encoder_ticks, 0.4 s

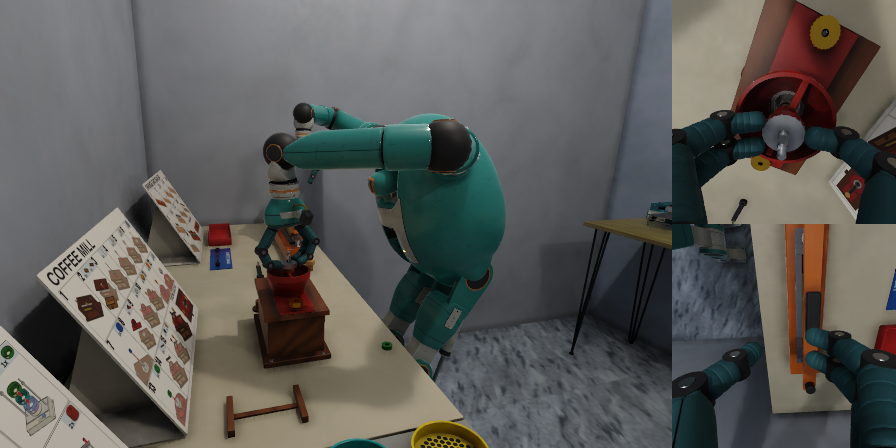R joints 93 101 -56 135 109 -90 59, 343 -293 255, 1 0 -100, 100 1 1, 38, tips 0 -28 145, 12 27 146, -12 27 146. L joints 87 80 -65 95 -84 88 56, 506 350 161, -4 -1 -100, 93 36 -4, 30, tips 0 25 129, 12 -22 130, -12 -23 130. Torso joints 429. Base. Camera 633 1115 442, -28 -93 -24, -96 28 2
3107,3193,1414,3584,3292,1026,2718,38,0,-28,145,12,27,146,-12,27,146,3042,2964,1304,3127,1091,3047,2688,30,0,25,129,12,-22,130,-12,-23,130,429,0,0,2048

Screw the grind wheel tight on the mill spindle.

3107,3193,1414,3584,3292,1026,2718,38,0,-28,145,12,26,146,-12,27,146,3042,2964,1304,3127,1091,3047,2688,25,0,23,128,12,-19,129,-12,-16,130,429,0,0,2048
